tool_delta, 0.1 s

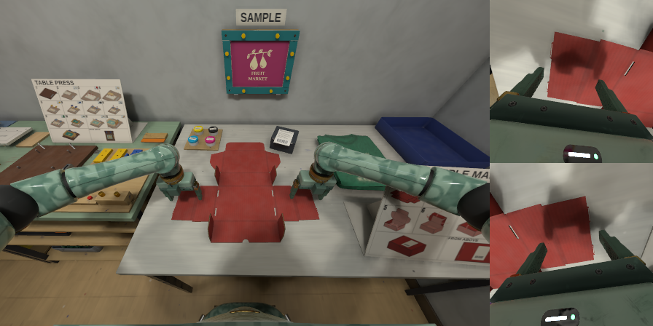R 234 537 333, -6 100 -1, 100 6 -1, 100. L -225 540 330, 4 100 -1, 100 -4 1, 100. Base. Head 0 47. Camera 1375, 0 73 68, 100 0 0

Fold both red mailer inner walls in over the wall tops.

R501501519499501500500 L500499519500501500500 B500500500
